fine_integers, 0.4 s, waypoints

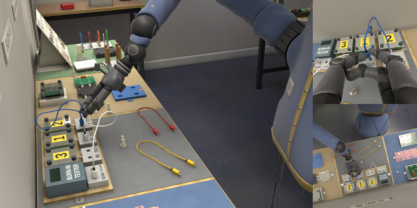R 812 -182 127, 66 31 -68, 19 -95 -25, 0, tips 0 -7 171, 15 18 179, -15 -25 119. Base. Camera 579 1049 720, -1 -91 -42, -100 2 -4
81162,-18168,12734,-26265,-1247,-10600,0,0,-663,17078,1517,1821,17913,-1517,-2515,11933,0,0,0

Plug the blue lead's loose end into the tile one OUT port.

82159,-17874,9152,-24600,-1530,-12244,0,0,144,16662,1517,-122,17164,-1517,-2533,11873,5,4,-3
